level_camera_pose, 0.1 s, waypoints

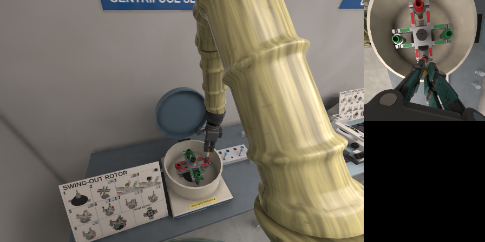R 144 595 528, -1 100 0, 12 0 99, 11. Base. Camera 854, 0 62 79, 100 0 0
R536649382499600500512500599011 B500500500

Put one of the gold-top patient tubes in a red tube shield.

R536656382499600500513500599000
